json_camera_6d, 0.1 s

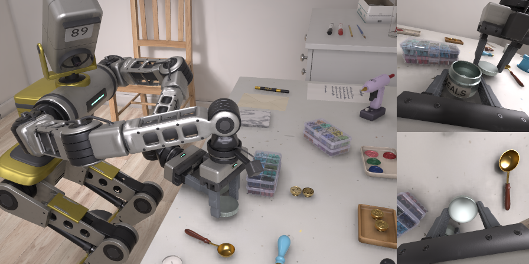R 58 155 886, 4 88 48, -61 40 -68, 59. L 44 121 974, 80 41 -45, -60 40 -69, 62. Camera 593, -4 -87 -48
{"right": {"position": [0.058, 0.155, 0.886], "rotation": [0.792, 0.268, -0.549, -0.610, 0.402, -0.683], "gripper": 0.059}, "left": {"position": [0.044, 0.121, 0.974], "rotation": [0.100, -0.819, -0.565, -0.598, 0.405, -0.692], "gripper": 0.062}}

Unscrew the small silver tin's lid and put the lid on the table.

{"right": {"position": [0.059, 0.166, 0.890], "rotation": [0.764, 0.285, -0.578, -0.644, 0.390, -0.658], "gripper": 0.049}, "left": {"position": [0.044, 0.121, 0.974], "rotation": [0.099, -0.820, -0.564, -0.598, 0.404, -0.692], "gripper": 0.052}}
